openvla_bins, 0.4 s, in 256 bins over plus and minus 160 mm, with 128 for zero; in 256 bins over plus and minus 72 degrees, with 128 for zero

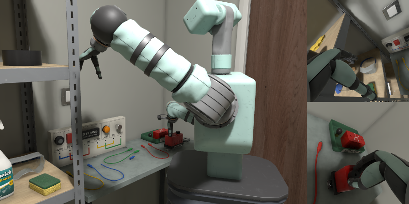R 99 191 1512, -2 98 19, 6 -18 98, 20, tips 13 23 104, 18 56 105, 3 55 105. L -249 -98 960, -2 98 18, 98 6 -21, 81, tips 13 10 103, 18 -89 104, 3 -90 105. Base. Camera 564, 2 -98 -18

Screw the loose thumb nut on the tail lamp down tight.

128 128 128 128 141 130 10 128 134 125 128 123 126 128 124 127 128 128 128 128 128 128 255 128 128 128 128 128 128 128 128 128 128 128 128
